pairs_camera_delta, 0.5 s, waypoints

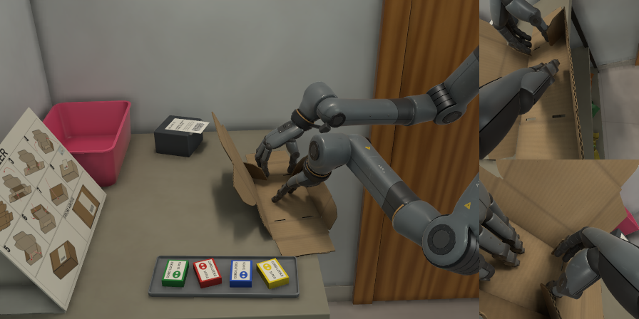R 106 25 1468, 1 87 50, -100 5 -6, 49, tips 16 16 124, 27 81 126, 6 82 125, -16 83 121. L 173 129 1346, 12 93 35, 54 24 -81, 28, tips 58 -103 74, 33 -143 97, 6 -153 102, -21 -139 103. Base. Camera 1577, -3 -87 -50

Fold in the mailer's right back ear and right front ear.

R: position x=-13 y=-30 z=+50 rotation rx=-0.1 ry=+0.0 rz=-0.2 grip=+18 thumb thumb_x=+1 thumb_y=-16 thumb_z=-1 index index_x=+1 index_y=+8 index_z=-2 middle middle_x=+0 middle_y=+6 middle_z=+0 ring ring_x=+0 ring_y=+5 ring_z=+0 | L: position x=+4 y=+16 z=+1 rotation rx=-3.9 ry=+1.8 rz=-3.0 grip=-15 thumb thumb_x=+0 thumb_y=+0 thumb_z=+0 index index_x=+0 index_y=+0 index_z=+0 middle middle_x=+0 middle_y=+25 middle_z=+20 ring ring_x=+0 ring_y=-1 ring_z=-2 | base forward=+0 left=+0 turn_left=+0.1
